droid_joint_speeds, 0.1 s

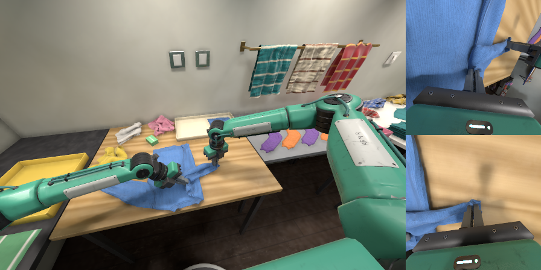R joints 99 36 -116 103 -87 68 46, 570 -173 795, 0 0 -100, 31 -95 0, 4. L joints 70 38 -87 117 78 -48 79, 483 -10 811, 5 -65 -76, 5 -76 65, 3. Torso joints 538. Base. Head -12 38. Camera 138 -18 1341, 77 -16 -62, -21 -98 0

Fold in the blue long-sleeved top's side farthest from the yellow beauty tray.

[0.00, 0.00, 0.00, 0.00, 0.00, 0.00, 0.00, 0.99, 0.00, 0.00, 0.00, 0.00, 0.00, 0.00, 0.00, 0.99, 0.000, 0.000, 0.000, 0.00, 0.00, 0.00]
